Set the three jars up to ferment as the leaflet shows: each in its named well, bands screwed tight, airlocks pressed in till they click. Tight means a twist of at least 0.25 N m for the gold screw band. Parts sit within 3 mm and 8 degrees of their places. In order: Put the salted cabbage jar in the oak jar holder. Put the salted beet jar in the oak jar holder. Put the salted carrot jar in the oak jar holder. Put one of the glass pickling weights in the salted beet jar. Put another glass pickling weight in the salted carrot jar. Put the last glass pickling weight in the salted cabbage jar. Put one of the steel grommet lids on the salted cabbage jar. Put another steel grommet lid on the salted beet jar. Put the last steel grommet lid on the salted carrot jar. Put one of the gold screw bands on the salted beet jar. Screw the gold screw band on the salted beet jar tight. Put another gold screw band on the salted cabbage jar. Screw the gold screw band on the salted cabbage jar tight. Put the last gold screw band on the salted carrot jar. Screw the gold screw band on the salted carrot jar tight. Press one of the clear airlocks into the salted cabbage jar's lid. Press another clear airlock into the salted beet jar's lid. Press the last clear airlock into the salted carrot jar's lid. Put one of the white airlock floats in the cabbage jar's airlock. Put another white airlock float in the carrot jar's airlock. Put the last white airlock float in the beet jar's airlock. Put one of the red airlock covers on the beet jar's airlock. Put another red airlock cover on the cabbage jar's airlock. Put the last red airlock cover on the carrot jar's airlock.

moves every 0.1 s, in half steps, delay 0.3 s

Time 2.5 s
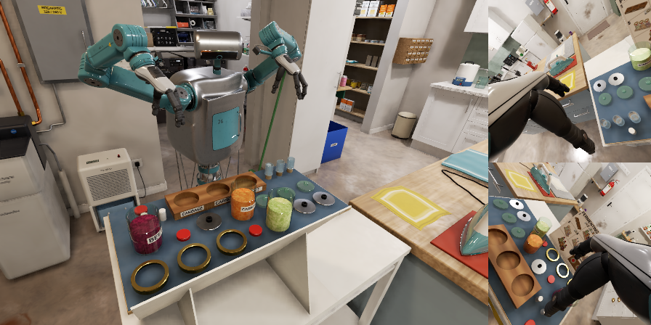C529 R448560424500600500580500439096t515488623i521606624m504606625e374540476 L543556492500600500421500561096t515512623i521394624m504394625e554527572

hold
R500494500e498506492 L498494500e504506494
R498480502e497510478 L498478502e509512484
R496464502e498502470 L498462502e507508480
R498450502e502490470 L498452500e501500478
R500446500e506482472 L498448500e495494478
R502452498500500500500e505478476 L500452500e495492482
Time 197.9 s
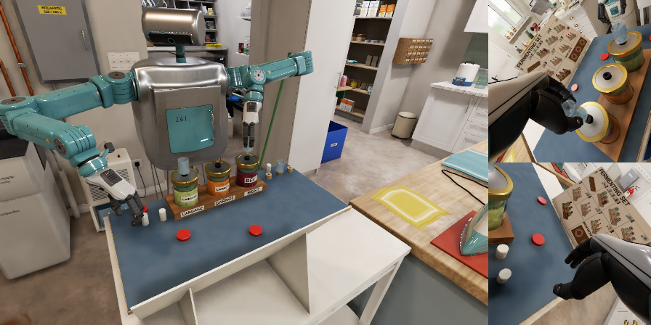C529 R429613378500600500591500458046t516516625i521577626m504578625e344563422 L507591454499600500497500600026t515474624i522433625m504432625e561533528

L500518500
L500520500i499519493
L500520500
L500518500
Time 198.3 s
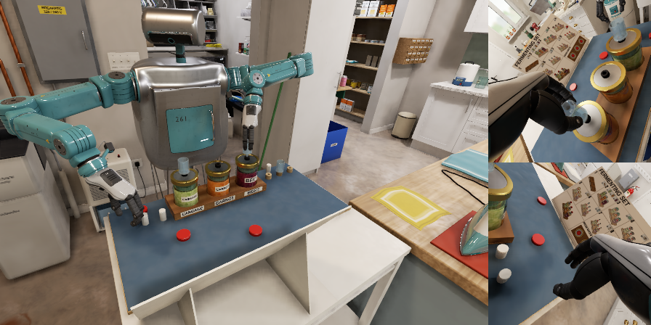C529 R429613378500600500591500458046t516516625i521577626m504578625e344563422 L507594454499600500497500600025t515474624i522433626m504433625e561535527

L500518500
L498518500
L500522500
L500524500
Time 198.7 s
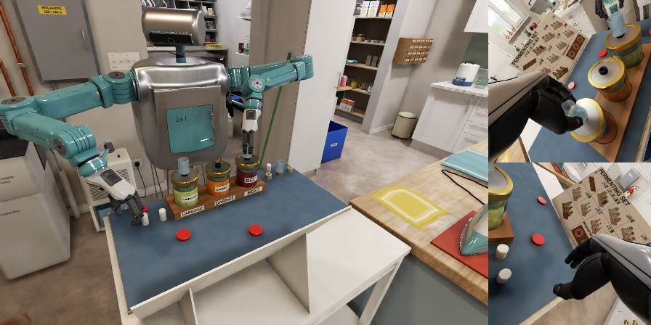C529 R429613378500600500591500458046t516516625i521577626m504578625e344563422 L507597454500600499497501600025t515474624i522434625m504433625e561537527

hold
hold
L500508502
L500498502
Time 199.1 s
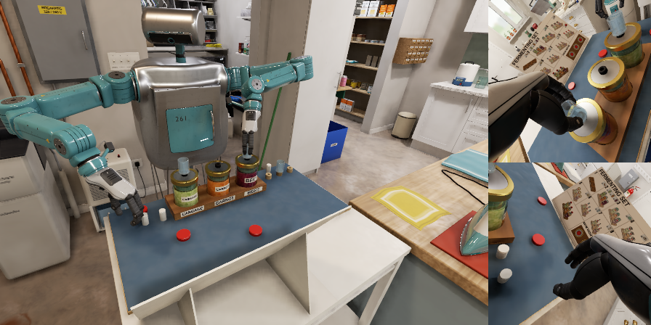C529 R428613378500600500591500458046t516516625i521577626m504578625e344563422 L506598454500600498497502600025t515475624i522435625m504434624e561538526

L500496500
L500496500
L498496500
hold
hold
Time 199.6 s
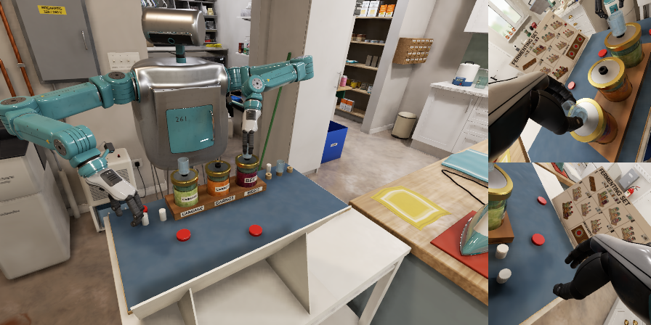C529 R429613378500600500591500458046t516516625i521577626m504578625e344563422 L507598454499600500497500600025t515475624i522435625m504434625e561538527

hold
L500496500t502484496i499509498m500505499
L500494500t500501500i500501500m500501500
Li500499500m500499500
L500492500t500501500i500499500m500498500
L500484502t500501500i500498500
L500476502t500502500i500498500m500497500e496480506
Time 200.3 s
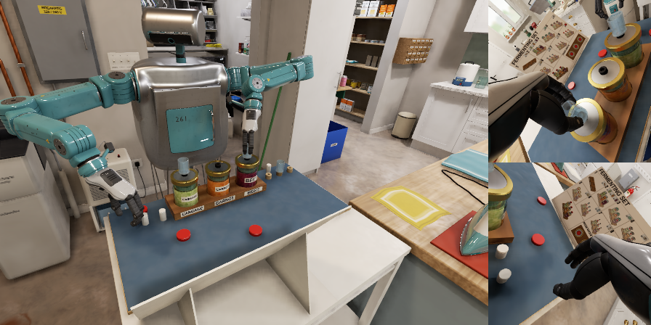C529 R429613378500600500591500458046t516516625i521577626m504578625e344563422 L507597454499600500497500600027t515475625i522433625m504433625e561537527

L500464500t500508500i500491500m500492500
L504454502t500508500i499490500m500491500
L519458515500502500500t501506500i499493500
L538470530500504500500
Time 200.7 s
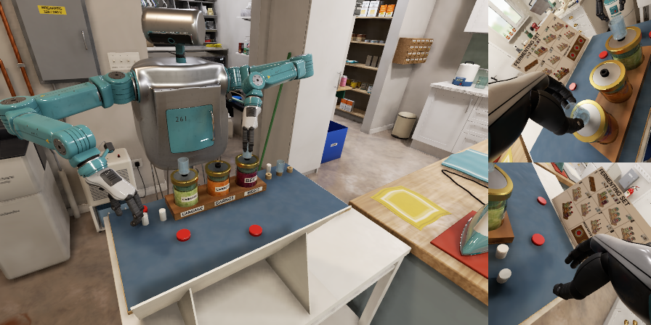C529 R429613378500600500591500458046t516516625i521577626m504578625e344563422 L507594454499600500497500600032t514478625i522431625m504430626e561535528

L558500543500506500500
L567530552
L569550554502504500500
L567558550502504500500
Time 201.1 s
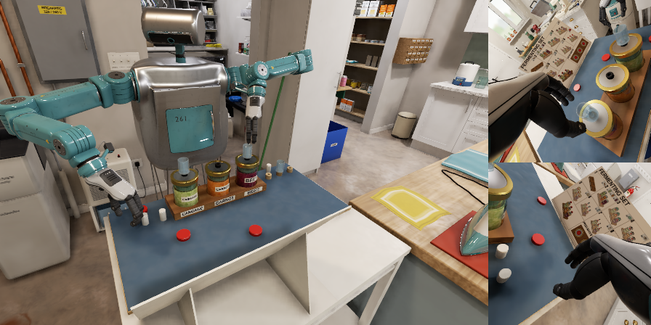C529 R428613378500600500591500458046t516516625i521577626m504578625e344563422 L511586457500600499499501600048t515485625i521422625m504422626e562533535

L563562548
L559566548500502500500
L557568545500504500500
L556570543
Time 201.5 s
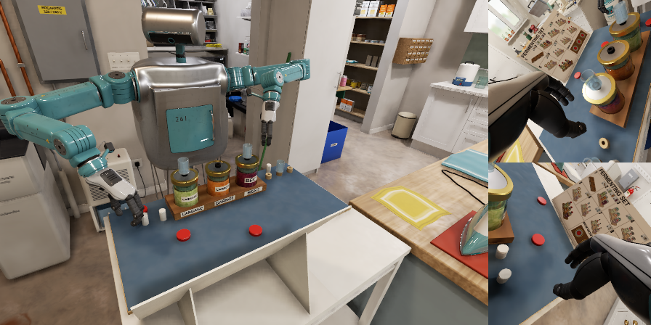C529 R429613378500600500591500458046t516516625i521577626m504578625e344563422 L525594468499600500502500600048t515485625i521422625m504421626e565544555

L548568537500502498500
L538562530500504498500
L523544517
L510526507
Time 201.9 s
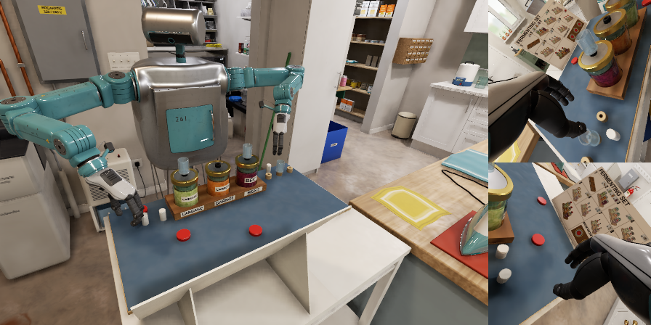C529 R429613378500600500591500458046t516516625i521577626m504578625e344563422 L539611478499600500504500600048t515485625i521422625m504421626e561555573

L502510502
L500502500
hold
hold
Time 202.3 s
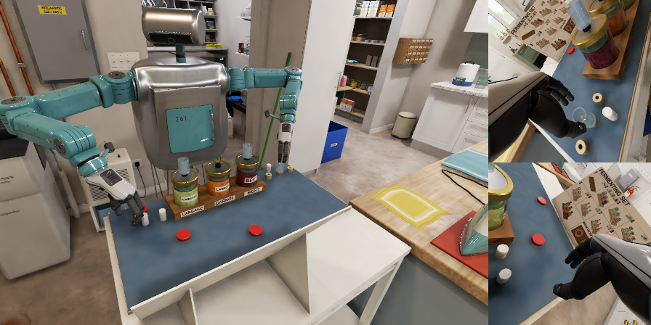C529 R429613378500600500591500458046t516516625i521577626m504578625e344563422 L543619482500600500506500600048t515485625i521422625m504421626e560557575

hold
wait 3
L500512500
L500524500
L500530500
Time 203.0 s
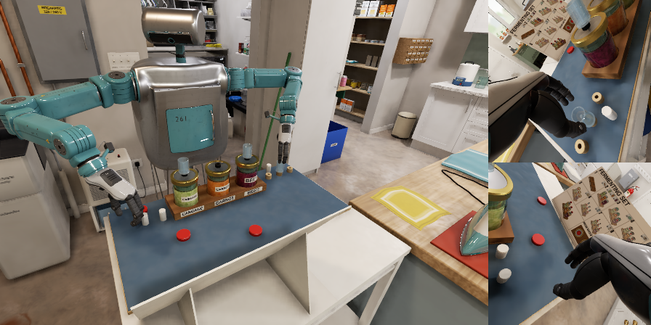C529 R429613378500600500591500458046t516516625i521577626m504578625e344563422 L543619482500600500506500600048t515485625i521422625m504421626e560557575

L500530500
L500526500
L500520500
L500512500
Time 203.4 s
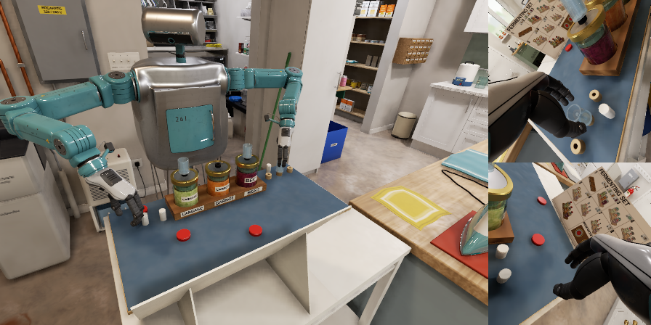C529 R429613378500600500591500458046t516516625i521577626m504578625e344563422 L543624482500600500506500600048t515485625i521422625m504421626e561557574

hold
hold
hold
L500490500
